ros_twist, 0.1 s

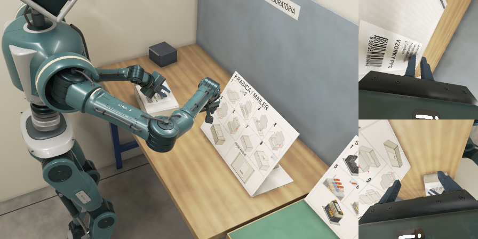R 511 -208 185, 9 41 -91, -99 8 -6, 96. L 504 95 91, 68 8 -72, 72 10 69, 14. Base. Camera -72 -1196 1136, 34 68 -65, 90 -44 1

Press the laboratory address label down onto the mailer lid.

right_twist: {linear: {x: 0.000, y: 0.000, z: 0.000}, angular: {x: 0.00, y: 0.00, z: 0.00}}
right_gripper: {position: 0.096}
left_twist: {linear: {x: 0.000, y: 0.000, z: 0.000}, angular: {x: 0.00, y: 0.00, z: 0.00}}
left_gripper: {position: 0.014}
cmd_vel: {linear: {x: 0.000, y: 0.000}, angular: {z: 0.00}}
